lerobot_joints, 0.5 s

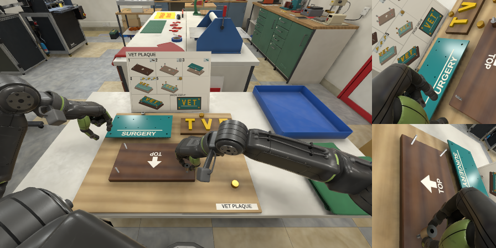R joints 77 12 -86 107 70 -58 14, 343 139 75, 1 1 -100, 12 99 1, 6, tips 15 32 124, 16 60 126, 7 45 63, -10 42 56, -22 42 51. L joints -21 54 59 132 80 -99 2, 294 424 164, -1 -1 -100, -98 19 1, 17, tips 15 -25 125, 15 -69 125, 6 -44 74, -10 -40 66, -21 -39 60. Torso joints 411. Base. Camera 96 36 533, 65 29 -70, 40 -92 0
{"right_j1.pos": 77.2, "right_j2.pos": 11.6, "right_j3.pos": -86.4, "right_j4.pos": 107.2, "right_j5.pos": 69.6, "right_j6.pos": -57.9, "right_j7.pos": 13.5, "right_grip.pos": 6, "right_thumb_x.pos": 15.4, "right_thumb_y.pos": 31.7, "right_thumb_z.pos": 124.1, "right_index_x.pos": 15.6, "right_index_y.pos": 59.9, "right_index_z.pos": 125.7, "right_middle_x.pos": 6.8, "right_middle_y.pos": 45.3, "right_middle_z.pos": 62.9, "right_ring_x.pos": -10.4, "right_ring_y.pos": 42.4, "right_ring_z.pos": 56.1, "right_little_x.pos": -22.0, "right_little_y.pos": 42.1, "right_little_z.pos": 50.8, "left_j1.pos": -20.9, "left_j2.pos": 54.0, "left_j3.pos": 59.0, "left_j4.pos": 131.7, "left_j5.pos": 80.4, "left_j6.pos": -98.7, "left_j7.pos": 2.1, "left_grip.pos": 17, "left_thumb_x.pos": 15.2, "left_thumb_y.pos": -24.8, "left_thumb_z.pos": 124.6, "left_index_x.pos": 15.3, "left_index_y.pos": -69.2, "left_index_z.pos": 125.3, "left_middle_x.pos": 6.2, "left_middle_y.pos": -43.7, "left_middle_z.pos": 74.3, "left_ring_x.pos": -9.9, "left_ring_y.pos": -40.1, "left_ring_z.pos": 66.0, "left_little_x.pos": -21.5, "left_little_y.pos": -39.2, "left_little_z.pos": 59.5, "t1.pos": 411.0, "forward.pos": 0.0, "left.pos": 0.0, "turn_left.pos": 0.0}

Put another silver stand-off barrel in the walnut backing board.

{"right_j1.pos": 75.9, "right_j2.pos": 11.6, "right_j3.pos": -87.3, "right_j4.pos": 106.8, "right_j5.pos": 68.2, "right_j6.pos": -57.0, "right_j7.pos": 13.2, "right_grip.pos": 0, "right_thumb_x.pos": 16.3, "right_thumb_y.pos": 42.2, "right_thumb_z.pos": 121.3, "right_index_x.pos": 17.7, "right_index_y.pos": 49.7, "right_index_z.pos": 122.2, "right_middle_x.pos": 6.8, "right_middle_y.pos": 45.4, "right_middle_z.pos": 62.9, "right_ring_x.pos": -10.6, "right_ring_y.pos": 42.6, "right_ring_z.pos": 56.0, "right_little_x.pos": -21.6, "right_little_y.pos": 42.1, "right_little_z.pos": 50.7, "left_j1.pos": -20.9, "left_j2.pos": 54.0, "left_j3.pos": 59.0, "left_j4.pos": 131.7, "left_j5.pos": 80.4, "left_j6.pos": -98.7, "left_j7.pos": 2.1, "left_grip.pos": 17, "left_thumb_x.pos": 15.3, "left_thumb_y.pos": -24.4, "left_thumb_z.pos": 124.8, "left_index_x.pos": 15.3, "left_index_y.pos": -69.4, "left_index_z.pos": 125.0, "left_middle_x.pos": 6.1, "left_middle_y.pos": -43.7, "left_middle_z.pos": 74.7, "left_ring_x.pos": -10.0, "left_ring_y.pos": -40.5, "left_ring_z.pos": 66.5, "left_little_x.pos": -21.2, "left_little_y.pos": -39.2, "left_little_z.pos": 59.9, "t1.pos": 411.0, "forward.pos": 0.0, "left.pos": 0.0, "turn_left.pos": 0.0}
